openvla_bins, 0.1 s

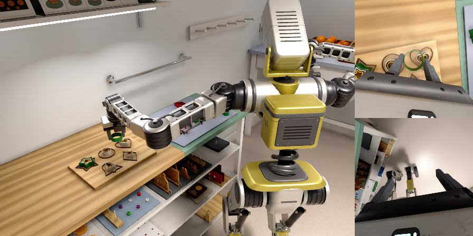R 607 -139 1348, 3 88 47, 100 -4 1, 110. L -275 79 1249, -12 67 73, 92 -21 34, 51. Base. Camera 722, -3 -88 -47

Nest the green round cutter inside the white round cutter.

128 128 128 128 128 128 255 121 134 119 128 128 128 104 128 128 128
